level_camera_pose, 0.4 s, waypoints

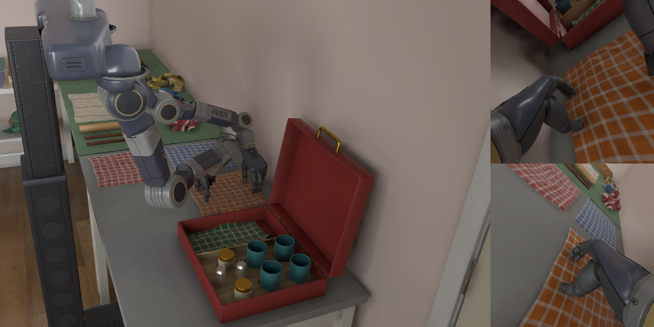R -101 937 1525, 0 100 0, -40 0 92, 58, tips 15 10 124, 24 83 125, 6 83 125, -10 40 66, -21 39 60. L 70 938 1596, 0 100 0, -51 0 86, 57, tips 15 -11 124, 23 -83 125, 7 -83 125, -10 -41 66, -21 -39 60. Base. Camera 952, 3 47 88, 100 -5 0
R475734631500600500460500592058t500500500i500500500m500500500r500500500l500500500 L518734649500600500449500586057t500500500i500500500m500500500r500500500l500500500 B500500500

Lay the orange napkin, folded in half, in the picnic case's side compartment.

R475735631500600500460500592046t500510500i500492500m500492500 L517735649500600500448500586046t500491500i500508500m500508500
